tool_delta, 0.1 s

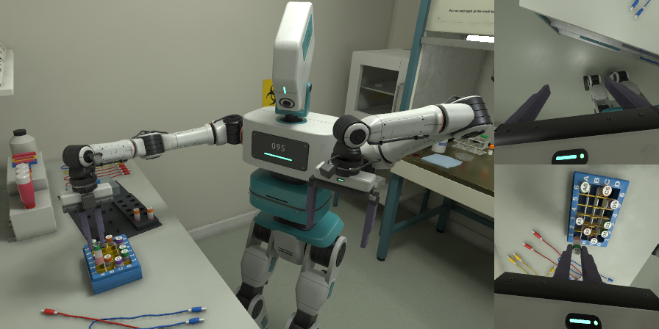R -421 628 837, 9 98 -15, 86 0 51, 20. L 227 501 729, 0 100 0, -83 0 56, 128. Base. Camera 781, 1 41 91, 100 -2 0

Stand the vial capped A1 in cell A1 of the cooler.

R503499516500500500480 B500500500
